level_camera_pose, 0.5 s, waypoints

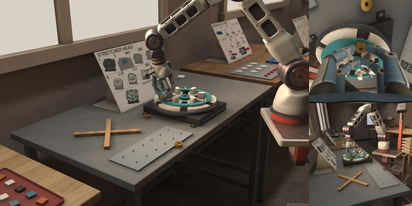R 42 487 1469, 19 97 13, -62 2 78, 20, tips 18 -17 146, 18 19 146, -18 5 141, -18 -5 142. Base. Camera 584, -1 34 94, 100 2 0
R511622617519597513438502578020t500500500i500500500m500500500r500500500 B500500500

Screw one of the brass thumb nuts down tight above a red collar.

R511622613520597488546502589006t500524487i500463480m500478486r500522486
